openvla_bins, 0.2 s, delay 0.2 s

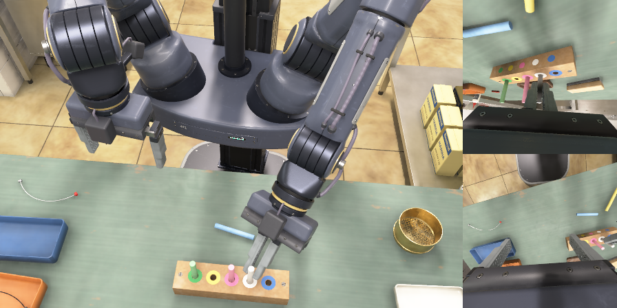R -172 -4 662, 1 60 80, 97 20 -16, 110. L 39 192 681, -41 88 23, 81 47 -35, 9. Camera 728, -1 -60 -80

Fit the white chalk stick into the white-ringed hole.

128 128 128 128 128 128 255 128 128 128 128 128 128 73
